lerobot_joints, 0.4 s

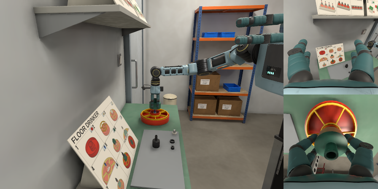R joints 30 59 -23 64 61 -87 96, 462 -550 118, 0 0 -100, -30 -95 0, 62, tips 19 -39 131, 19 39 131, -19 40 131, -19 -39 131. L joints 46 83 -21 138 -105 27 -60, 477 150 567, 76 -65 -7, -65 -76 1, 112, tips 19 66 131, 19 -66 131, -19 -66 131, -19 66 131. Torso joints 845. Base. Camera 814 531 560, -22 -92 -31, -97 24 -1
{"right_j1.pos": 29.9, "right_j2.pos": 58.9, "right_j3.pos": -22.8, "right_j4.pos": 63.7, "right_j5.pos": 61.5, "right_j6.pos": -87.4, "right_j7.pos": 95.8, "right_grip.pos": 55, "right_thumb_x.pos": 19.1, "right_thumb_y.pos": -38.6, "right_thumb_z.pos": 130.5, "right_index_x.pos": 18.6, "right_index_y.pos": 39.5, "right_index_z.pos": 131.2, "right_middle_x.pos": -18.6, "right_middle_y.pos": 40.3, "right_middle_z.pos": 131.2, "right_ring_x.pos": -18.6, "right_ring_y.pos": -38.6, "right_ring_z.pos": 131.1, "left_j1.pos": 45.5, "left_j2.pos": 83.4, "left_j3.pos": -21.1, "left_j4.pos": 137.7, "left_j5.pos": -105.2, "left_j6.pos": 27.3, "left_j7.pos": -60.5, "left_grip.pos": 100, "left_thumb_x.pos": 18.6, "left_thumb_y.pos": 66.1, "left_thumb_z.pos": 131.0, "left_index_x.pos": 18.6, "left_index_y.pos": -66.1, "left_index_z.pos": 131.0, "left_middle_x.pos": -18.6, "left_middle_y.pos": -66.1, "left_middle_z.pos": 131.0, "left_ring_x.pos": -18.6, "left_ring_y.pos": 66.2, "left_ring_z.pos": 131.0, "t1.pos": 845.2, "forward.pos": 0.0, "left.pos": 0.0, "turn_left.pos": 0.0}

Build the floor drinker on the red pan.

{"right_j1.pos": 30.0, "right_j2.pos": 56.2, "right_j3.pos": -23.8, "right_j4.pos": 59.6, "right_j5.pos": 59.9, "right_j6.pos": -84.1, "right_j7.pos": 94.1, "right_grip.pos": 42, "right_thumb_x.pos": 18.1, "right_thumb_y.pos": -11.5, "right_thumb_z.pos": 125.4, "right_index_x.pos": 19.6, "right_index_y.pos": -5.6, "right_index_z.pos": 115.2, "right_middle_x.pos": -17.6, "right_middle_y.pos": -4.7, "right_middle_z.pos": 116.2, "right_ring_x.pos": -17.6, "right_ring_y.pos": 4.9, "right_ring_z.pos": 116.1, "left_j1.pos": 45.5, "left_j2.pos": 83.5, "left_j3.pos": -21.1, "left_j4.pos": 137.7, "left_j5.pos": -105.2, "left_j6.pos": 27.3, "left_j7.pos": -60.5, "left_grip.pos": 100, "left_thumb_x.pos": 18.6, "left_thumb_y.pos": 66.1, "left_thumb_z.pos": 131.0, "left_index_x.pos": 18.6, "left_index_y.pos": -66.2, "left_index_z.pos": 131.0, "left_middle_x.pos": -18.6, "left_middle_y.pos": -66.2, "left_middle_z.pos": 131.0, "left_ring_x.pos": -18.6, "left_ring_y.pos": 66.2, "left_ring_z.pos": 131.0, "t1.pos": 845.2, "forward.pos": 0.0, "left.pos": 0.1, "turn_left.pos": 0.0}
